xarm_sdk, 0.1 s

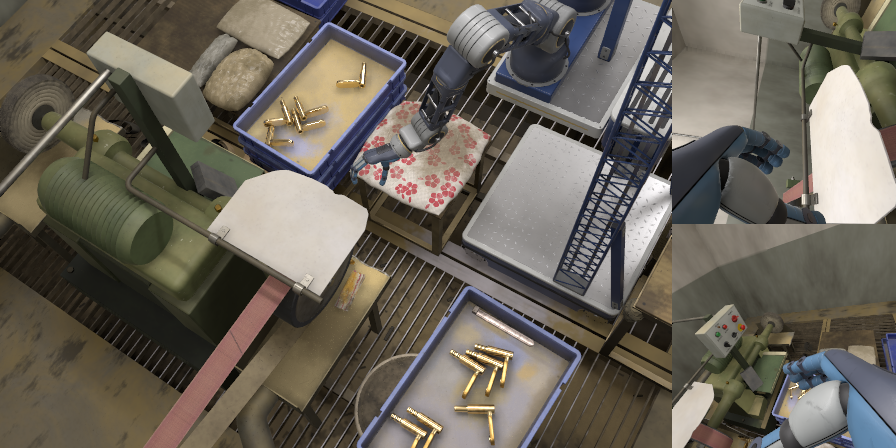R 549 -29 1404, -14 88 -45, 96 1 -28, 81, tips 13 -10 103, 18 89 104, 3 90 105, -11 90 102. L 425 631 1021, 2 57 -82, -82 -46 -34, 60, tips 12 -3 105, 18 -76 105, 3 -75 105, -10 -76 102. Camera -182 1349 2620, 34 -31 -89, -83 -55 -12
right.set_servo_cartesian([548.8, -29.4, 1403.9, -147.8, -57.9, 62.6])
right.set_gripper_position(850)
right.move_thumb(12.5, -10.3, 103.3)
right.move_index(17.8, 89.0, 104.3)
right.move_middle(3.3, 89.6, 105.3)
right.move_ring(-10.6, 89.9, 102.2)
left.set_servo_cartesian([424.7, 630.6, 1021.1, -157.7, 27.3, -50.3])
left.set_gripper_position(635)
left.move_thumb(12.2, -2.8, 104.9)
left.move_index(17.7, -75.7, 105.5)
left.move_middle(3.4, -75.5, 105.3)
left.move_ring(-10.5, -76.4, 102.3)

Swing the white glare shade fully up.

right.set_servo_cartesian([548.7, -29.4, 1403.9, -147.8, -57.9, 62.6])
left.set_servo_cartesian([437.5, 632.1, 986.8, -159.3, 33.9, -58.2])
left.set_gripper_position(637)
left.move_thumb(12.2, -2.6, 104.8)
left.move_index(17.7, -75.5, 105.8)
left.move_middle(3.4, -75.7, 105.4)
left.move_ring(-10.5, -76.2, 102.3)
